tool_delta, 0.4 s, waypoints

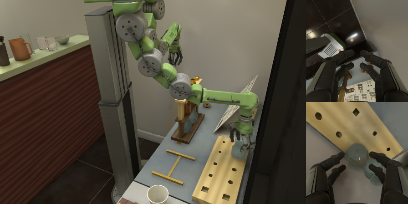R 391 785 867, 0 100 0, -28 0 96, 61, tips 19 -39 147, 18 38 147, -18 39 147, -18 -38 147. L 130 630 1616, 0 100 0, 82 0 57, 14, tips 18 15 147, 18 -15 147, -18 -15 146, -18 15 146. Base. Camera 878, -3 51 86, 100 6 0

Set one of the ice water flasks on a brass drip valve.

R500500506500500500497t500503500i500497500m500497500r500503500 L500500500t500500500i500500500m500499500r500500500 B500500500
